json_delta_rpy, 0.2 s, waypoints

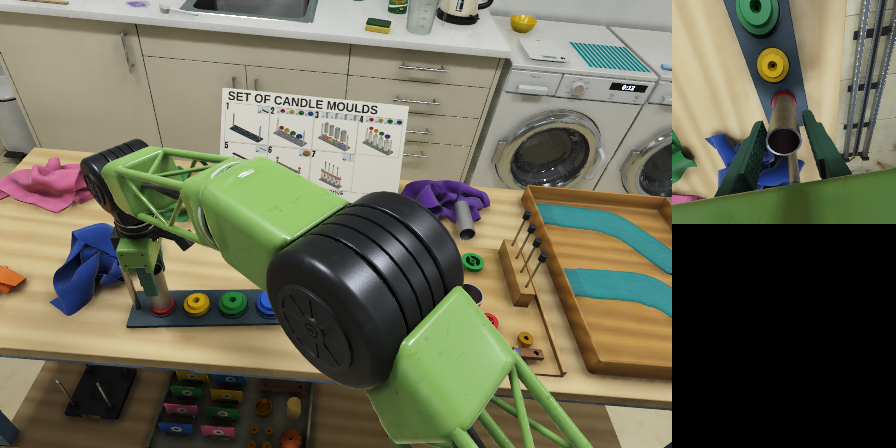R 1051 330 89, 0 0 -100, -91 41 0, 46. Base. Camera 445 346 760, 61 -40 -68, -48 -87 8

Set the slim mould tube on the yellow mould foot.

{"arm": {"position": {"x": 0.0, "y": 0.0, "z": 16.0}, "rotation": {"roll": 0.0, "pitch": 0.0, "yaw": 0.1}}, "base": {"forward": 0.2, "left": 0.1, "turn_left": 0.0}}
